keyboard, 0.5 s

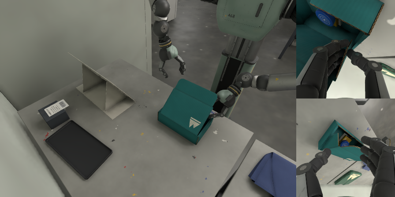R 121 538 725, 31 93 -19, 95 -29 13, 64, tips 0 -42 145, 23 40 147, 0 40 147, -23 40 147. L 290 665 542, -69 61 -40, 70 42 -58, 0, tips 0 10 144, 23 -2 145, 0 -6 147, -23 -10 147. Base. Camera 1583, -2 71 71, 100 3 0

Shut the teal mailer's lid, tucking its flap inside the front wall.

R> d75 f4 s78 i12 q33 L> s1
